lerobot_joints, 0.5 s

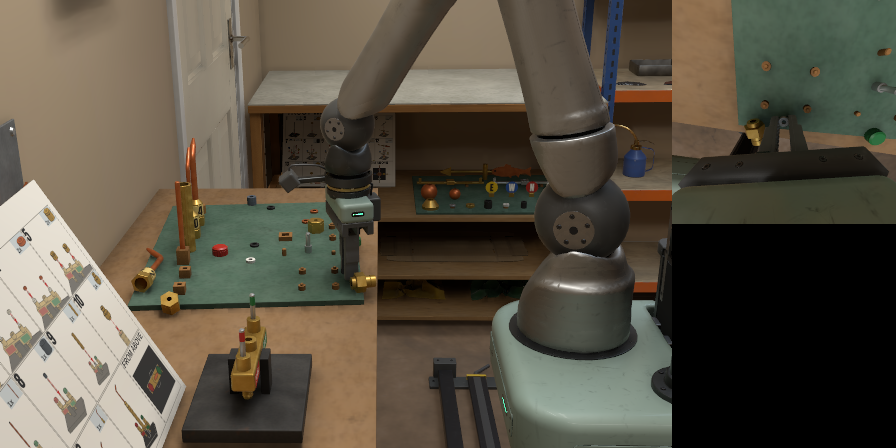R joints 22 11 -5 136 1 33 -44, 342 -154 28, 0 -1 -100, 27 -96 1, 13. Torso joints 477. Base. Camera 291 1065 549, 5 -94 -35, -100 -5 -2
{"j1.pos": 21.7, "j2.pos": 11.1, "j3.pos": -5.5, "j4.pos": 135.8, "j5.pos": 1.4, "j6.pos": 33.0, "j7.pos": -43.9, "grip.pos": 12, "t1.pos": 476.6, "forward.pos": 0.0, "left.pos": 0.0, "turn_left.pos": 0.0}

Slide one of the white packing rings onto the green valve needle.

{"j1.pos": 14.2, "j2.pos": 1.9, "j3.pos": -1.2, "j4.pos": 131.8, "j5.pos": -0.4, "j6.pos": 46.1, "j7.pos": -30.9, "grip.pos": 0, "t1.pos": 476.6, "forward.pos": 0.0, "left.pos": 0.0, "turn_left.pos": 0.0}
